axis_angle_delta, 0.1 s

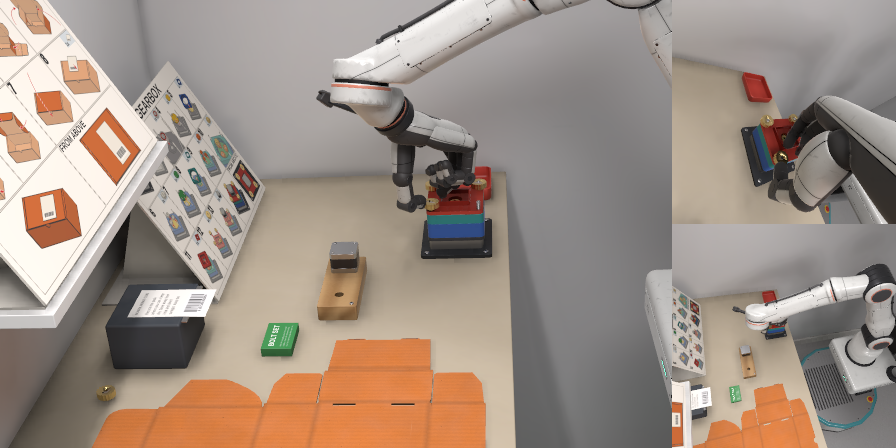R 509 -207 887, -3 -2 -100, -71 -71 3, 14, tips 24 41 155, 25 92 157, 9 62 103, -14 59 90, -30 55 81. Base. Camera 423 1434 1677, 13 -89 -44, -99 -11 -9

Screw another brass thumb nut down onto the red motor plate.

position: 0.0 -0.1 0.1; rotation: -0.02 0.00 1.00 27.5; gripper: 1.4; thumb: 0.0 0.0 0.0; index: 0.0 0.0 0.0; middle: 0.0 0.0 0.2; ring: 0.0 0.0 0.2; little: 0.1 -0.1 0.2
base: 0.0 0.0 0.0
